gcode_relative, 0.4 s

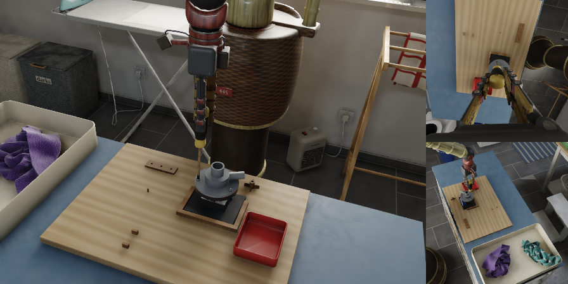R 626 133 284, -1 -1 -100, -95 -30 1, 31. Camera 1292 458 759, -74 -33 -59, -44 90 4

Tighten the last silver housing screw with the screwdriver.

G91 G1 X5.7 Y-4.4 Z-0.7 A0.3 B-0.1 C-51.5 S0.0
